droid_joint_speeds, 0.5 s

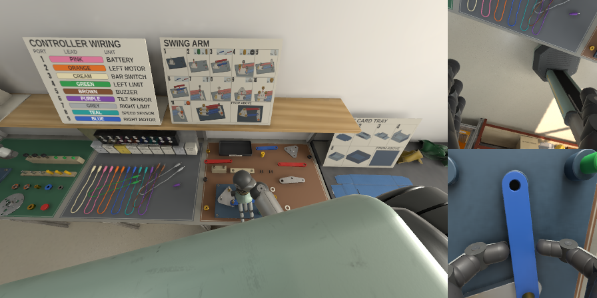R joints -18 2 -10 108 -30 -102 -132, 297 -165 818, -15 -11 -98, -98 15 13, 26, tips 0 -22 128, 23 96 134, 0 21 130, -23 92 138. L joints 9 139 6 117 -77 50 -148, 361 429 1379, 0 0 -100, 0 -100 0, 126, tips 0 76 145, 23 -74 147, 0 -74 147, -23 -74 147. Torso joints 899. Base. Head -13 56. Camera 122 -14 1614, 54 -13 -83, -22 -97 0

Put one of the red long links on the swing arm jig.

[-0.02, -0.03, 0.03, 0.11, 0.02, -0.08, 0.03, 0.66, 0.000, -0.021, 0.004, 0.000, 0.005, -0.006, 0.000, 0.018, 0.003, 0.000, 0.012, -0.012, 0.00, 0.00, 0.00, 0.00, 0.00, 0.00, 0.00, 0.00, 0.000, 0.000, 0.000, 0.000, 0.000, 0.000, 0.000, 0.000, 0.000, 0.000, 0.000, 0.000, 0.000, 0.000, 0.000, 0.000, 0.00, 0.00]
